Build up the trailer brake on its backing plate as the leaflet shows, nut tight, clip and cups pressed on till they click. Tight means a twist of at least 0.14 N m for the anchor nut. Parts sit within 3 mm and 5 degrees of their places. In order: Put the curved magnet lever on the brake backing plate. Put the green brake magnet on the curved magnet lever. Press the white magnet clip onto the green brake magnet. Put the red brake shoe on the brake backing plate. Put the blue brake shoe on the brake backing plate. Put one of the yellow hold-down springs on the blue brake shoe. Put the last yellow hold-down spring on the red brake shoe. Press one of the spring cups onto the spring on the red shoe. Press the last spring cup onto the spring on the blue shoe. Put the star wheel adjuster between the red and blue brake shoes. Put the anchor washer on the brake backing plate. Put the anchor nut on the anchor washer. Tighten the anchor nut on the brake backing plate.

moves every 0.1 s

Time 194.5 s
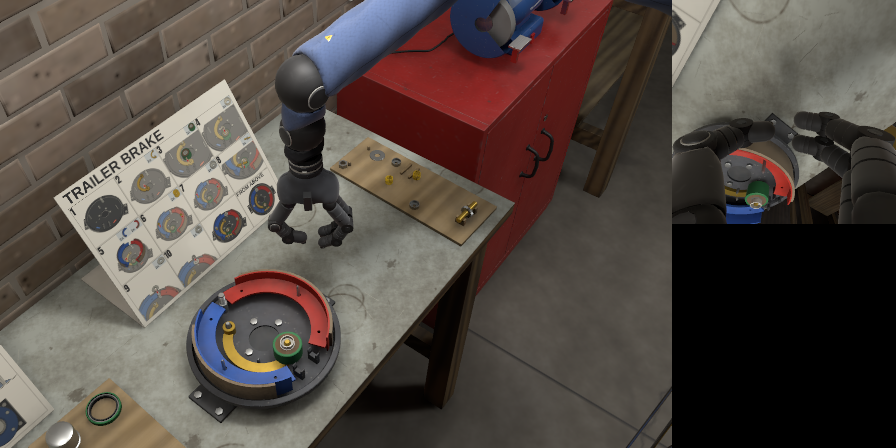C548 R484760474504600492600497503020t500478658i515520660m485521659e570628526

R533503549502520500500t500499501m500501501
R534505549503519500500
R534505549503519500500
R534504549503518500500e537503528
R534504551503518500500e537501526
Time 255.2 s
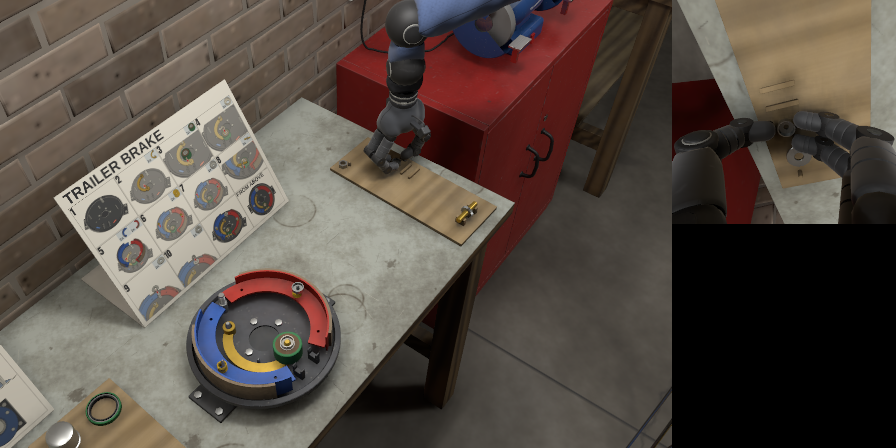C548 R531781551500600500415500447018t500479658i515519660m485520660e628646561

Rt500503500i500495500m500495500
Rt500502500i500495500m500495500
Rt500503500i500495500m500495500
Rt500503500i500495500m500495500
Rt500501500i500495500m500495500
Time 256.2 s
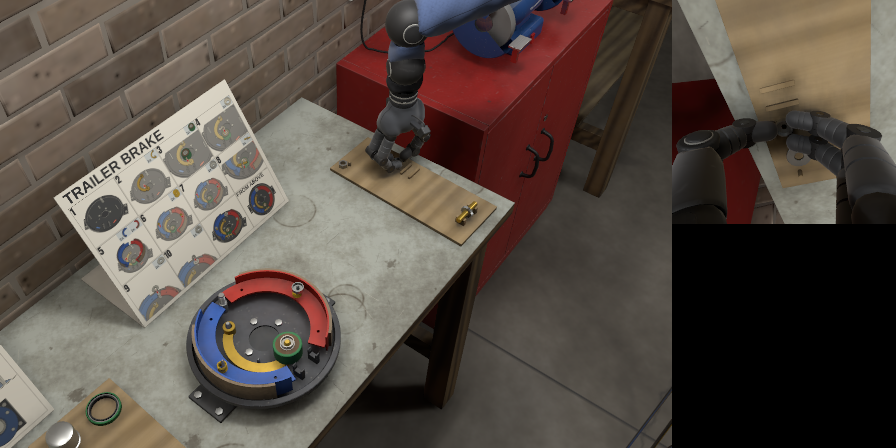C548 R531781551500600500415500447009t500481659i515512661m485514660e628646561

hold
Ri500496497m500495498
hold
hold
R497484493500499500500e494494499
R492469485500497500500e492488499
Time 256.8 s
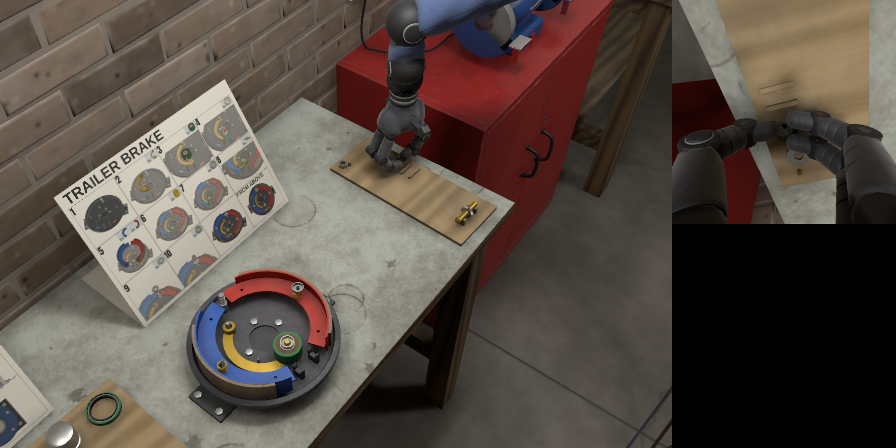C548 R530779550500600500415500447009t500481659i515512661m485514661e628645561

R482469468500491500500t500505498e482490495
R474479452500484500500t500506497e470494490
R468486444500479500500e460497485
R466490444499477500500i500495497m500494497e457500482
R467492443499474500500t500507496e457500480
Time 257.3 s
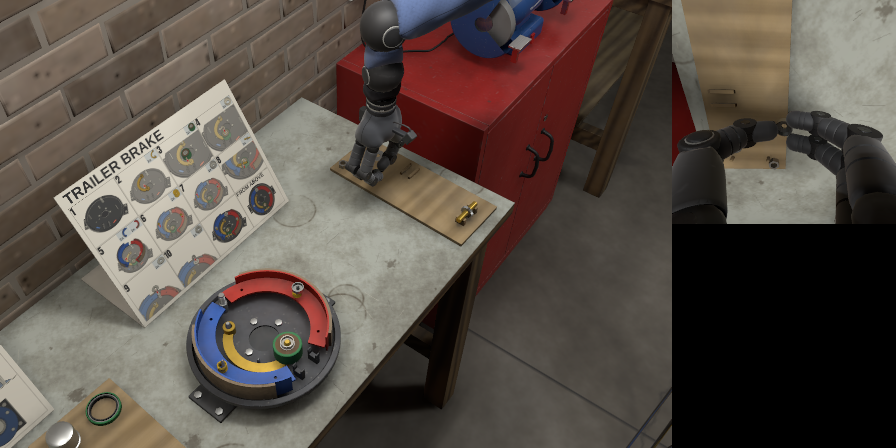C548 R515768526499600499436499423009t500482659i515512661m485514661e612640555

R469492444499472500500e456498478
R469491444499470500500t500508496i500494497m500493497e457496476
R468490444499469501500m500493496e457496474
R468491444499469501500t500509495i500493496m500492496e456497471
R468492444499467500500e455497467
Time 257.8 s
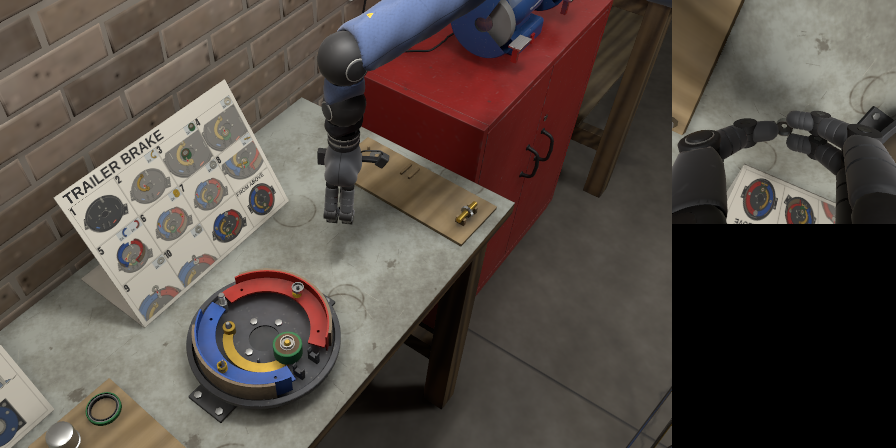C548 R499765498500600497483497402009t500482659i515512661m485514661e588638541

R468492444499466500500e456493464
R468491443499466501500
R468492444499467501500t500510494i500492495m500491495
R468492445499467500500
R468491445500468500500t500511494i500491495m500490495e456490449
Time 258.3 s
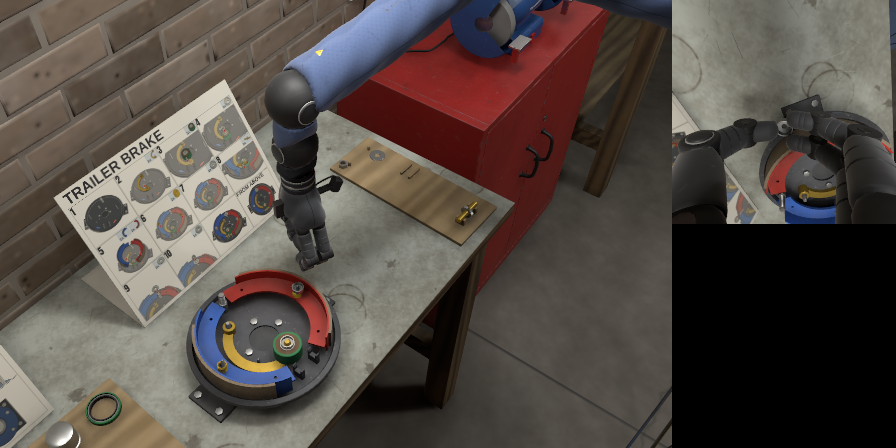C548 R479761464503600495552494415009t500482659i515512661m485514661e563634519

R468491444500468500500
R469491443500470500500
R468491443500471500500
R468492443500473500500
R469493445500476500500
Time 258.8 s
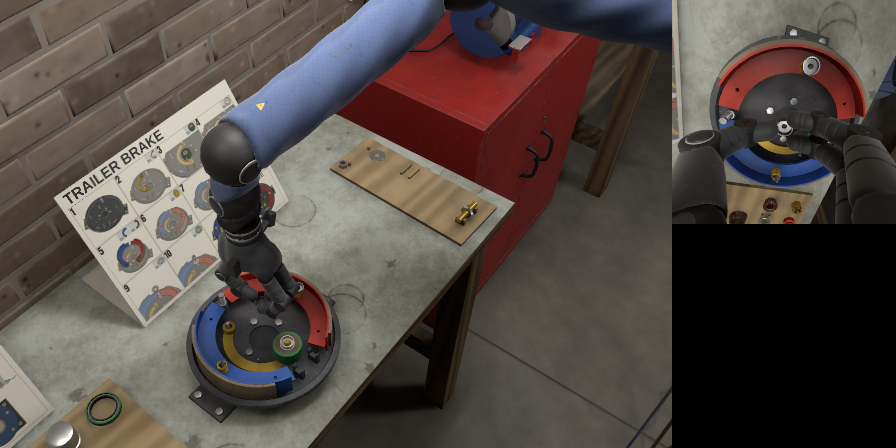C548 R460757433507600497590493457009t500482659i515512661m485514661e542629486

R470496447500479501500e474498433
R471499449500482501500e477502431
R479506463500488501500e485511446
R489513478500493501500e491517466
R496510491
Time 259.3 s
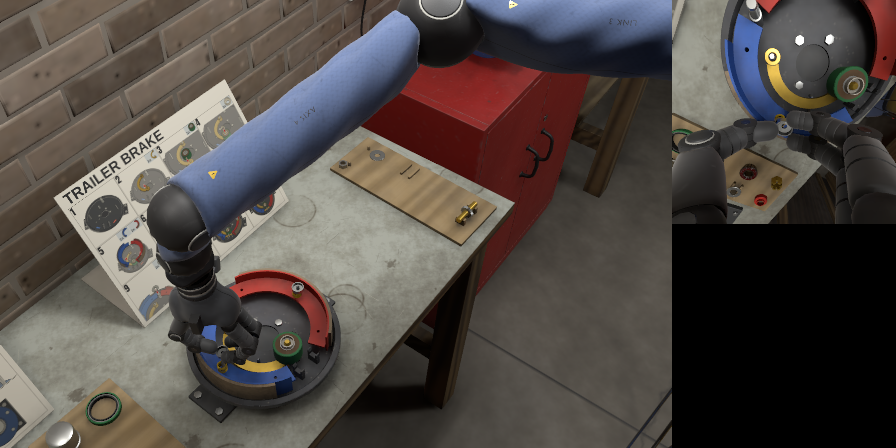C548 R447759411508600499599492485009t500482659i515512661m485514661e533630456

hold
hold
hold
hold
hold
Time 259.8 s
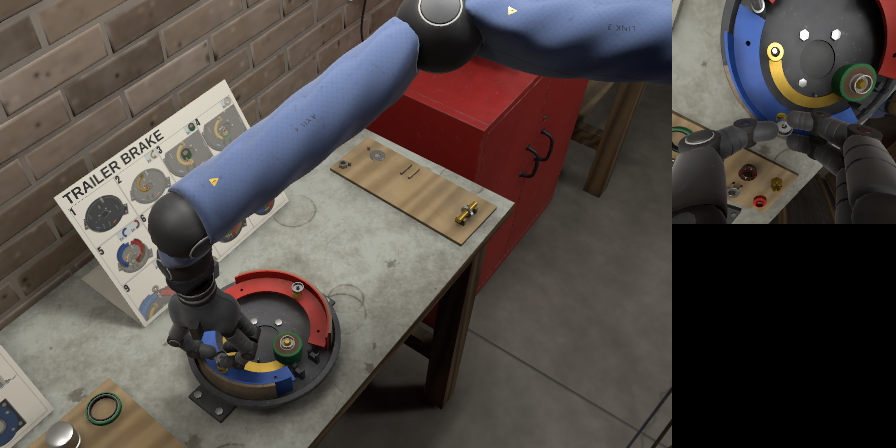C548 R447760411507600499599493486009t500482659i515512661m485514661e533631456

R501500499
hold
hold
hold
hold
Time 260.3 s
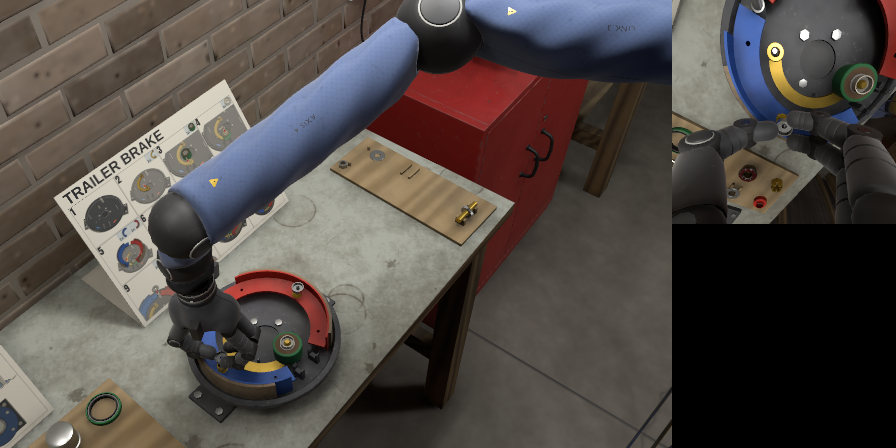C548 R447761411507600499599493486009t500482659i515512661m485514661e533631456

hold
R502500498
R502502497
R501504498
R501504498
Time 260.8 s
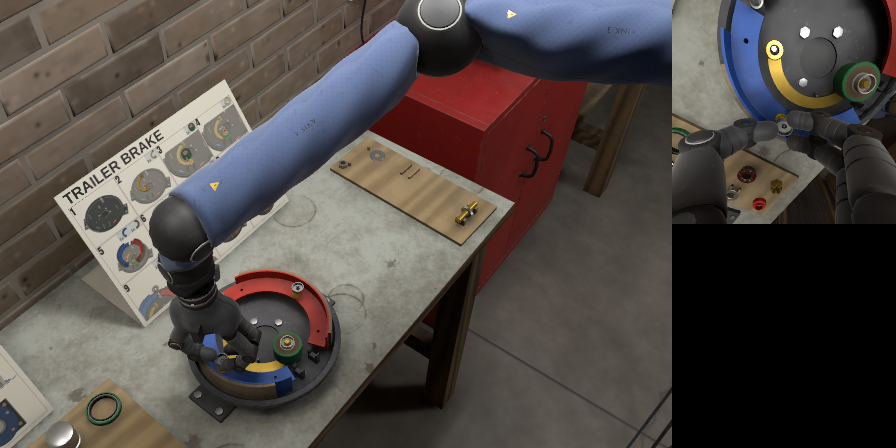C548 R447762410507600499599493486009t500482659i515512661m485514661e533632455

R501503499
R501502499
R501502499
R501502499
R501503499
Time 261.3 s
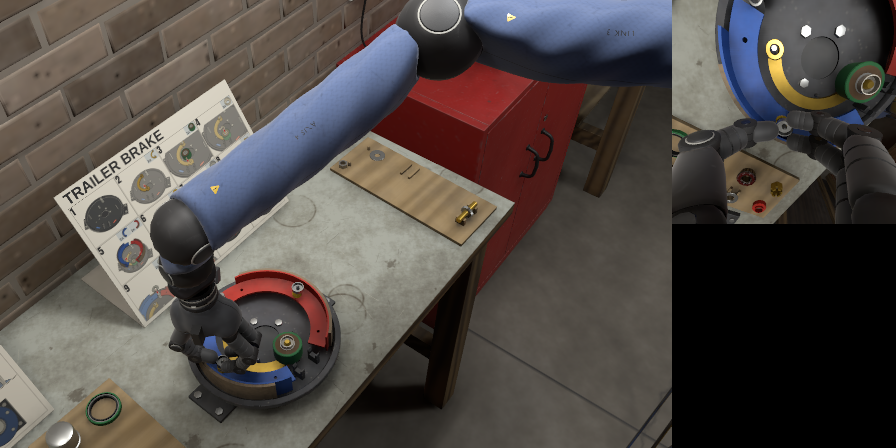C548 R447763410507600498599493486009t500482659i515512661m485514661e533633455

R501504499
R501498499
hold
hold
hold
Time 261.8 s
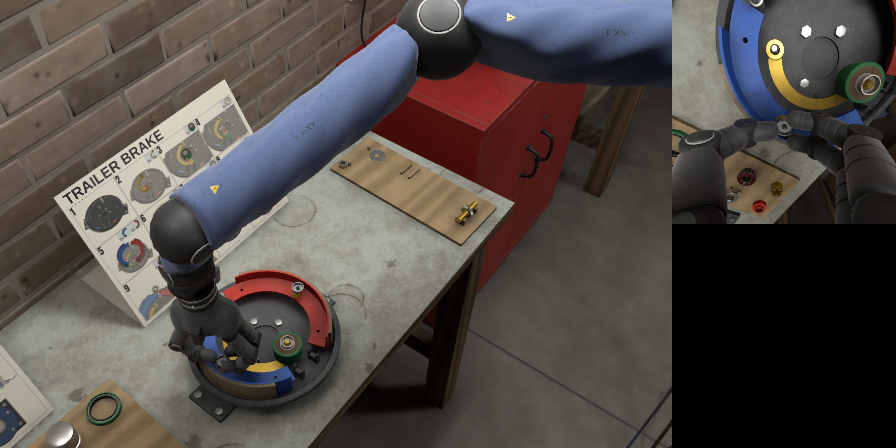C548 R447763410507600499599493486009t500482659i515512661m485514661e533633455

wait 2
R502502498
R502505498
R501506499
R501507499
R502508499
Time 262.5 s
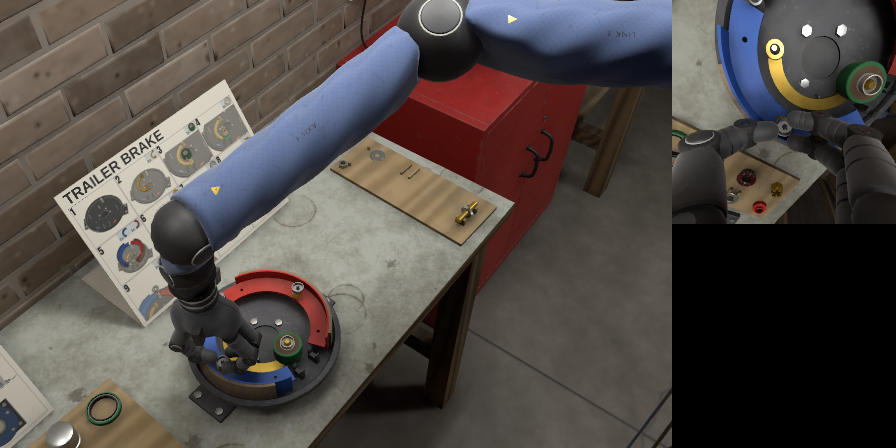C548 R447764410507600498599493485009t500482658i515512661m485515661e532634455

R502508499
hold
hold
R502503498
R502498498
R502497498
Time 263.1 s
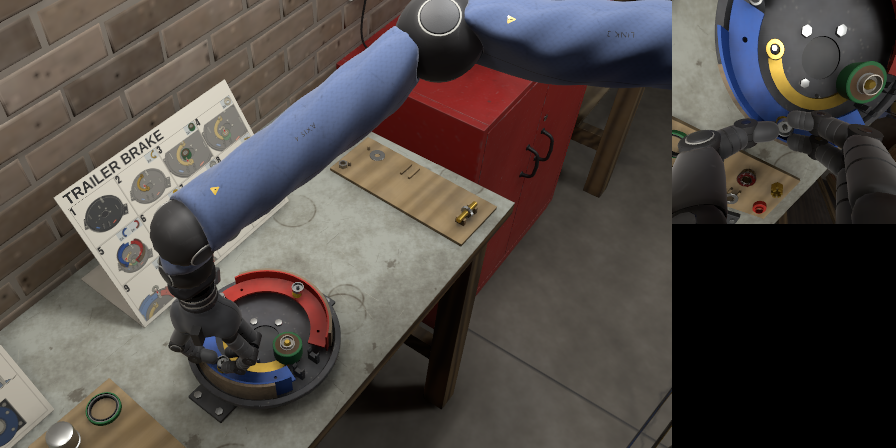C548 R447764410507600498599493485009t500483658i515513661m485515661e532634455

hold
hold
Rt500508496i500492495m500491495
Rt500506497i500494496m500493496
Rt500502499i500498499m500498499
Rt500499500i500501500m500501500
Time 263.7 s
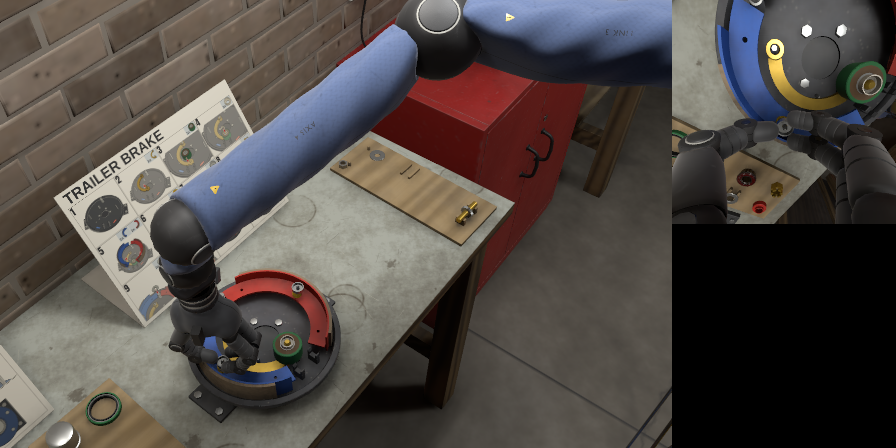C548 R447764410507600499599493485009t500482658i515512662m485515661e533634456

Rt500498500i500503500m500503500
Rt500496500i500504500m500504500
R501498499t500496500i500505500m500505500
Rt500499500i500506499m500503499
Ri500504499
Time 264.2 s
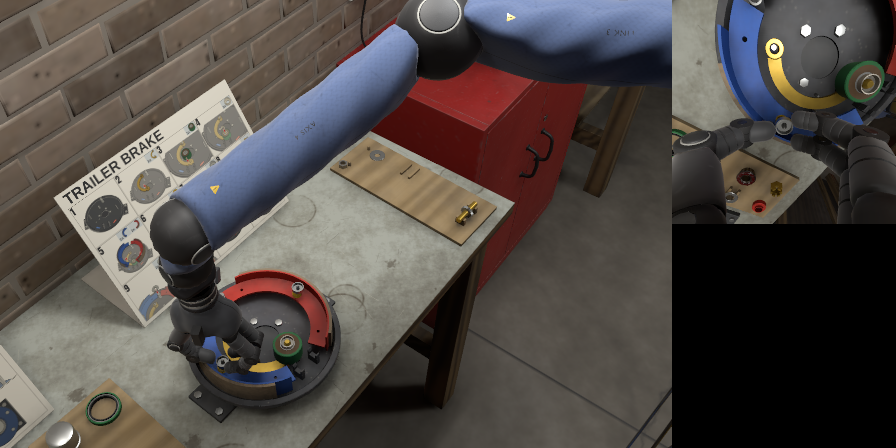C548 R447763410507600499599493486018t500479658i515518661m485519661e533633455

Ri500502499m500500499
hold
hold
R510489506500503500500t500492501i500508500m500508500
R520480515500508500500t500490501i500510500m500510500
R532483527500515500500e512477546
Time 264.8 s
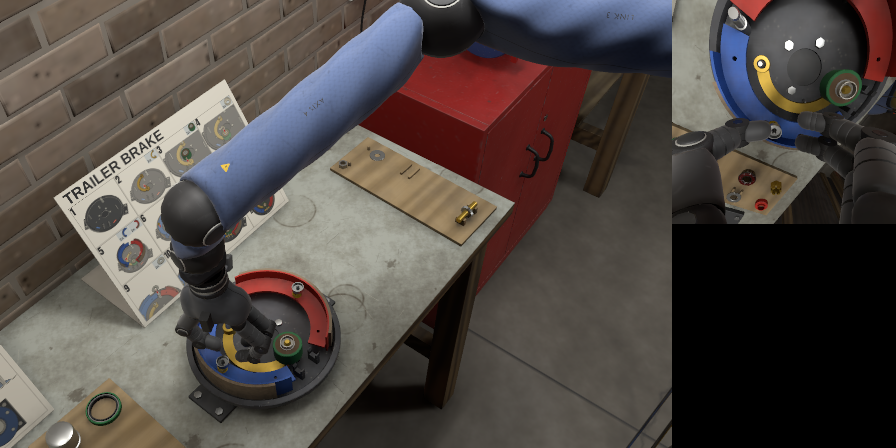C548 R452759415506600498597494477032t500472659i515527661m485526660e535630464

R543493534500523500500t500496500e518478554
R547498537500529500500
R547500538500533500500e528504563
R547501539500537499500e531505561
R549502539500541499500e535509560
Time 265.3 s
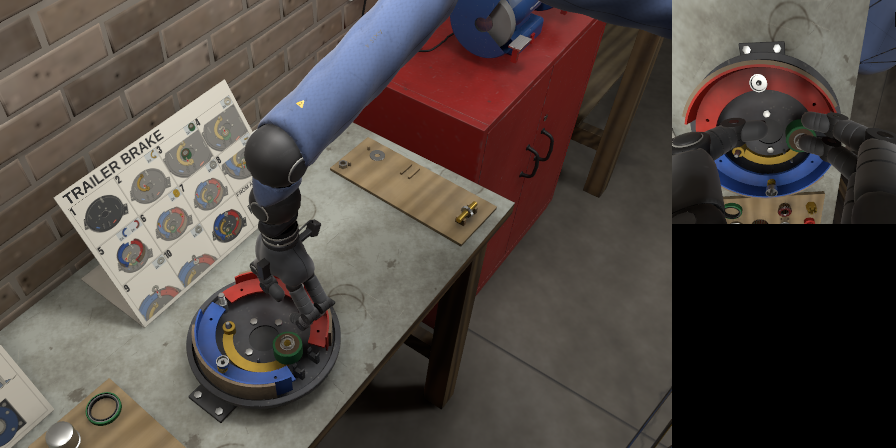C548 R475758434503600496571495430037t500469659i515529661m485529660e549624499

R550501539500544499500
R549500539500545499500
R548502539501546499500
R548501539501547499500
R548501537501548499500e545507542
